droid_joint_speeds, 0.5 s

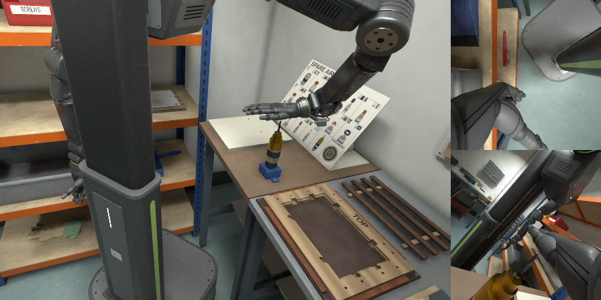R joints 54 72 -110 94 146 -66 -138, 226 -275 958, -23 41 -88, -42 78 47, 25, tips 46 87 62, 23 121 81, 4 129 86, -15 121 82, -33 103 72. L joints -25 9 -8 32 10 -25 11, -111 273 625, -81 -5 -58, -56 -18 81, 81, tips 13 10 103, 18 -89 104, 3 -90 105, -11 -90 102, -24 -88 86. Torso joints 926. Base. Camera -521 -512 1375, 75 37 -55, 49 -87 9

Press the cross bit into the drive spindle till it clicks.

[-0.06, -0.06, 0.01, -0.09, 0.03, 0.00, -0.06, 0.69, 0.000, 0.000, 0.000, 0.000, 0.000, 0.000, 0.000, 0.000, 0.000, 0.000, 0.000, 0.000, 0.000, 0.000, 0.000, 0.00, 0.00, 0.00, 0.01, -0.01, -0.01, 0.01, 0.00, 0.000, 0.000, 0.000, 0.000, 0.000, 0.000, 0.000, 0.000, 0.000, 0.000, 0.000, 0.000, 0.000, 0.000, 0.000, 0.000, 0.000, 0.000, 0.000]
